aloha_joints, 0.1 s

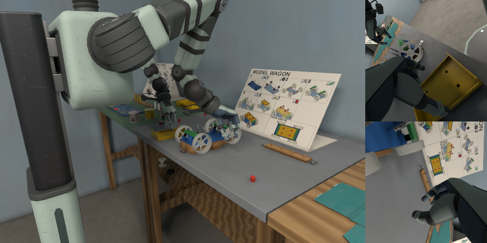R joints 117 -7 35 128 68 32 31, 427 -162 87, 6 -39 -92, 100 4 5, 14, tips 12 21 105, 13 58 105, 6 37 62, -9 34 55. L joints 118 38 12 112 -4 -23 -119, 381 195 44, 0 0 -100, 9 100 0, 61, tips 12 10 103, 13 -89 104, 6 -37 63, -8 -34 56. Torso joints 758. Base. Camera -120 -728 374, 51 81 -28, 84 -54 -4
[2.067, 0.664, 0.212, 1.952, -0.062, -0.403, -2.068, 0.75, 0.012, 0.010, 0.103, 0.013, -0.089, 0.104, 0.006, -0.037, 0.063, -0.008, -0.034, 0.056, 2.046, -0.114, 0.612, 2.231, 1.191, 0.558, 0.536, 0.18, 0.012, 0.021, 0.105, 0.013, 0.058, 0.105, 0.006, 0.037, 0.062, -0.009, 0.034, 0.055, 0.758, 0.000, 0.000, 0.000]

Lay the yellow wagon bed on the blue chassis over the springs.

[2.066, 0.664, 0.212, 1.952, -0.063, -0.403, -2.068, 0.75, 0.012, 0.010, 0.103, 0.013, -0.088, 0.104, 0.006, -0.037, 0.062, -0.008, -0.034, 0.056, 2.016, -0.094, 0.541, 2.248, 1.199, 0.530, 0.668, 0.18, 0.012, 0.021, 0.105, 0.012, 0.058, 0.105, 0.006, 0.037, 0.062, -0.009, 0.034, 0.055, 0.758, 0.000, 0.000, 0.000]
